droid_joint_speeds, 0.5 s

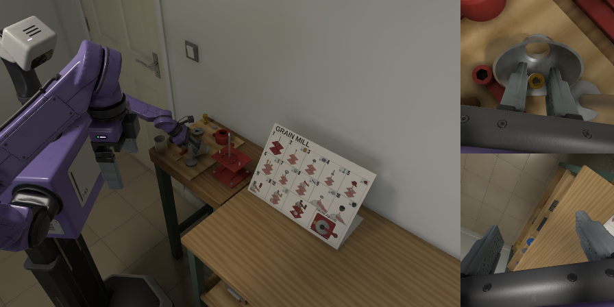R joints 170 39 55 85 38 -162 114, 354 -233 601, 0 0 -100, 0 100 0, 94. L joints 105 127 43 126 35 38 10, 362 482 41, 62 6 -78, 1 -100 -6, 27. Torso joints 842. Base. Camera 606 -742 1085, -6 75 -66, 100 7 -1

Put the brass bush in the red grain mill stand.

[0.00, 0.00, 0.00, 0.00, 0.00, 0.00, 0.00, 0.00, -0.06, 0.04, 0.10, 0.08, 0.03, 0.06, -0.04, 0.89, 0.000, 0.000, 0.000, 0.000]
